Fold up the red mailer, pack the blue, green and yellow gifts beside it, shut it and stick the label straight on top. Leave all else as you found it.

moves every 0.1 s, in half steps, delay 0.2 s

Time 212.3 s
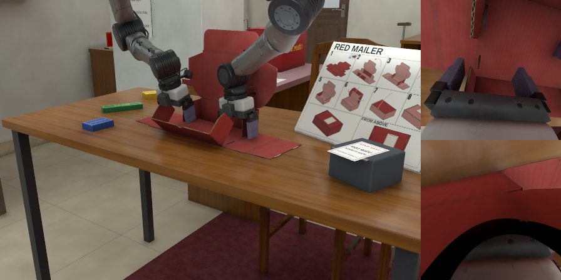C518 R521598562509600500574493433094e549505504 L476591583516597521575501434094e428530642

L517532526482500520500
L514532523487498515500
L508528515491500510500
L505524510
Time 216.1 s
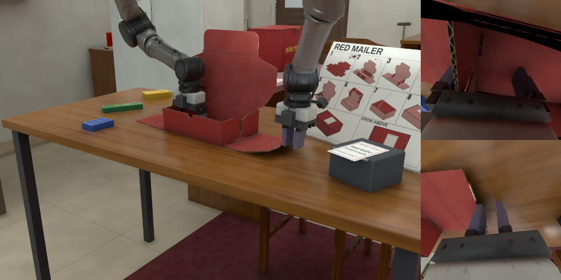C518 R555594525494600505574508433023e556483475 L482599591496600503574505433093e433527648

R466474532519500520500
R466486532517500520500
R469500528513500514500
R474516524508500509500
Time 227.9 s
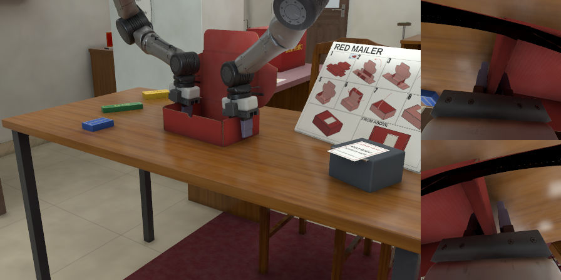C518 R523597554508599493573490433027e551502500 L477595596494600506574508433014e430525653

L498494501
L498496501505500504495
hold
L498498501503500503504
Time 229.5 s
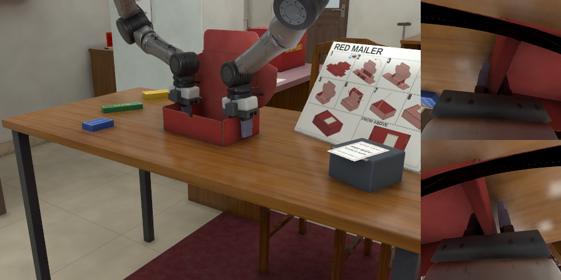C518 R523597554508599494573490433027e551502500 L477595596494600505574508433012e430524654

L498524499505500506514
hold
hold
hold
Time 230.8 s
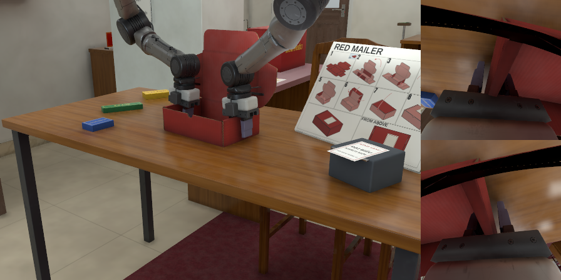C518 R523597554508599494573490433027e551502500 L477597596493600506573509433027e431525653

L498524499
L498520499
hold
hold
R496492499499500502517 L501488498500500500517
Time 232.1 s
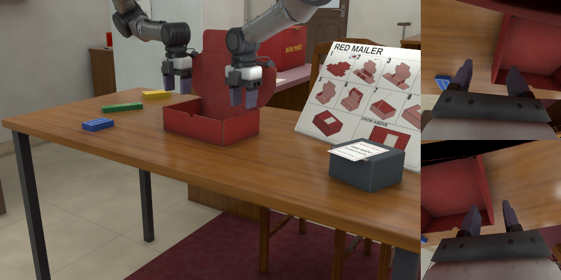C518 R524572551501600500574499433044e558489490 L471572599500600500572500431071e425519664

R552498423502500501500 L436510581500512500500e429442563
R546500434 L457514596500512500500e441436560
R537500451500500500500 L474514603500510500500e451434554
R522500473 L482514605500510500500e457432548
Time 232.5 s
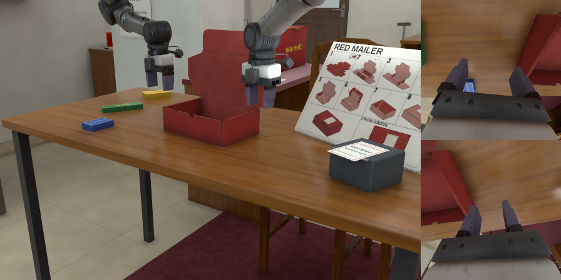C518 R534570537500600500574500433044e558478474 L457572612500600500567500426082e410509677

R507502492 L483514606500510500500
L483514606500512500500
L483514606500512500500
L483514606502510501500
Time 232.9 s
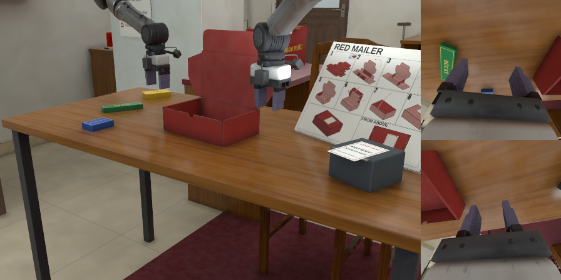C518 R539570530500600500574500433044e556473468 L452575634500600500561500420082e400494687

L483514606502510501500
L482514603500510500500
L482514603500510500500
L484512604500512500500e492464514
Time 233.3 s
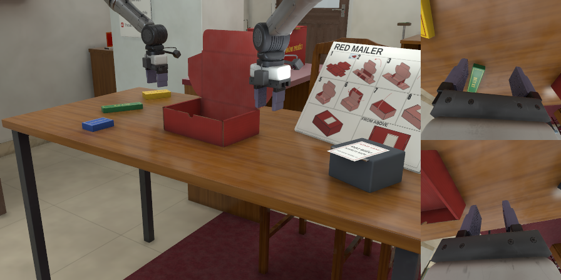C518 R539570530500600500574500433044e556474468 L448579660500600500553500415082e393483692

L483512606500512500500
L483512606500510500500
L483514601500510500500
L487512588500510500500
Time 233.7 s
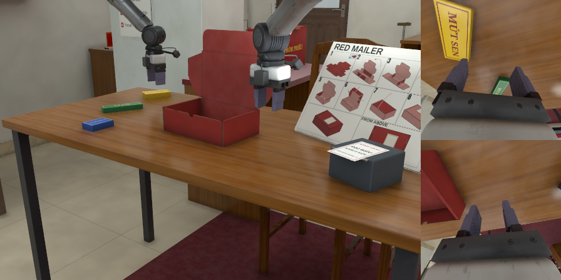C518 R539570531500600500574500433044e556474468 L444581683500600500546500411082e390475695

L490508570502508501500
L494504540
hold
hold
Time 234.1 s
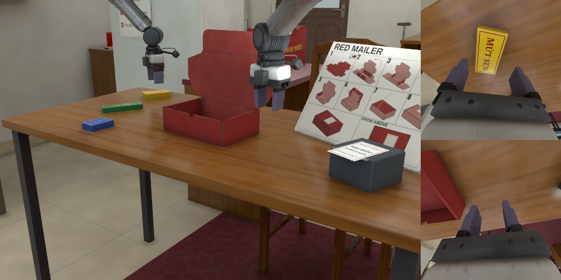C518 R539570531500600500574500433044e556474468 L441583700500600500540500408082e390473696

hold
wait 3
R498502499
hold
hold
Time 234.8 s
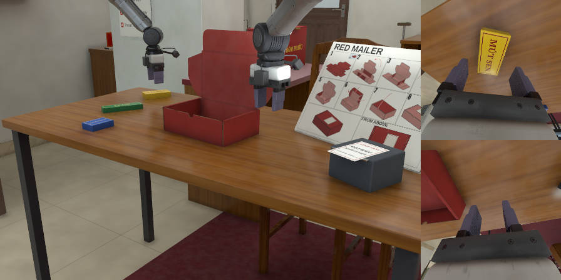C518 R539570531500600500574500433044e556474468 L441583700500600500540500408082e390473696

hold
L500522500
L500540500
R500500500 L501548498
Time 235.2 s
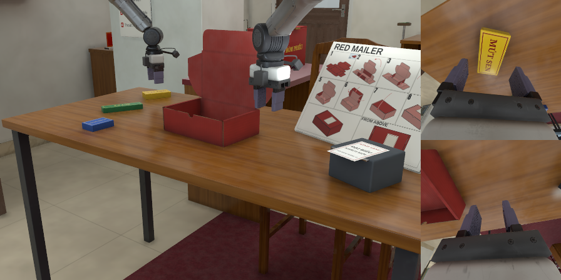C518 R539570530500600500574500433044e556474468 L441584700500600500540500408082e390473696

L500548500500500500474
L499546502
L502540501
L500524500
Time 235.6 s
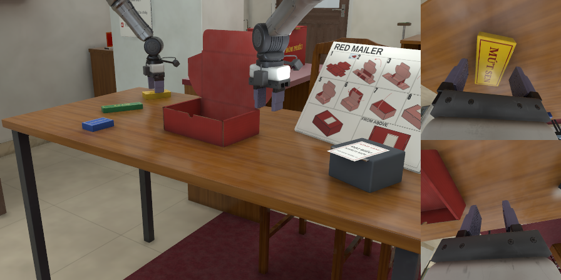C518 R539570531500600500574500433044e556474468 L441593700500600500540500408082e394480694

L500508500
L499500502
hold
hold
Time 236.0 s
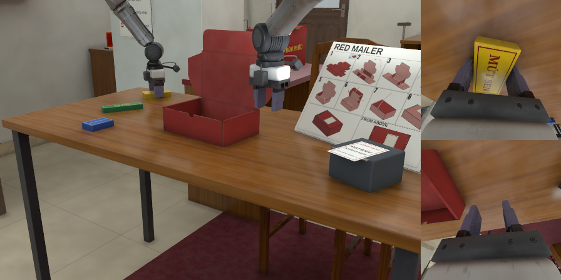C518 R539570531500600500574500433044e556474468 L441599700500600500540500408066e397484693

L500500500500500500497
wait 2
L500466500e489474509
L500428500e472446517
L501404498e459432517
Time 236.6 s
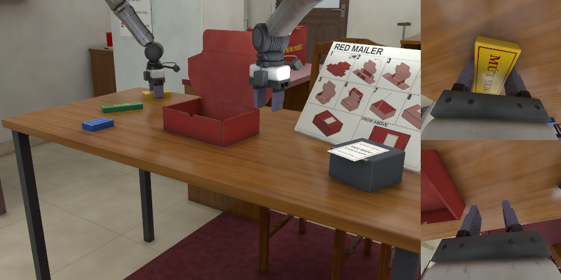C518 R539570531500600500574500433044e556474468 L441598700500600500540500408057e397484693

L502400486
L508420450498496499500
L514448419498494499500
L517476394500494500500
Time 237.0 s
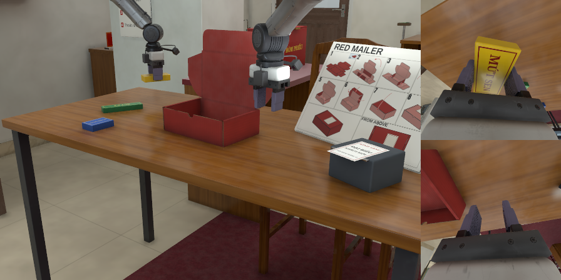C518 R539570531500600500574500433044e556474468 L442578698500600501540501409057e389471696

L518492391500492500500
L518500389500492500500
L518500389500492500500
L518498389498492499500
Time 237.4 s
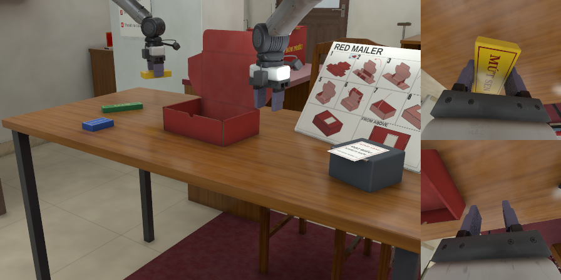C518 R539570531500600500574500433044e556474468 L445573676500600500545500411057e387471696

L518498389498490499500e534548489
L518498391500490500500e542554485
L518498389500492500500
L518498389500492500500
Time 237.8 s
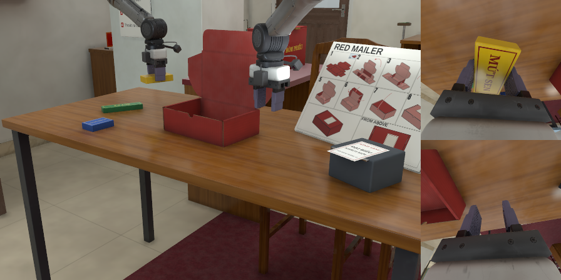C518 R539570531500600500574500433044e556474468 L449573652500600500551500414057e393481693

L518498391500492500500
L518498391498492499500
L520498389498492499500e554572451
L530498392500492500500e564572444
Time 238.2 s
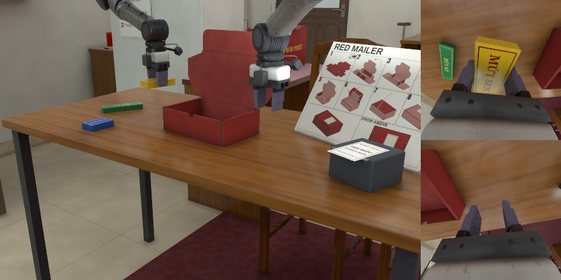C518 R539570531500600500574500433044e556474468 L453572628500600500556500417057e402495687

L542500400500492500500e569570435
L562500410500492500500e574562432
L575500422500492500500e579552431
L586500427500492500500e580542432
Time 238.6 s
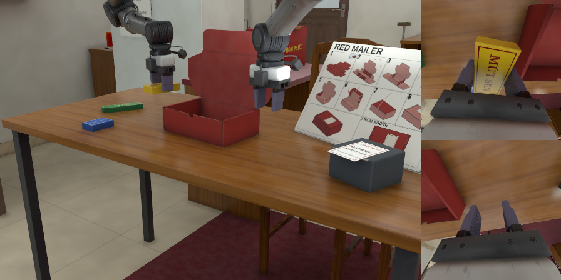C518 R539570531500600500574500433044e556474468 L461572605500600500562500421057e415511675

L587500430498492499500e581534430
L587500430498492499500e579526429
L587502432500492500500e576520426
L589502432500492500500e575514422
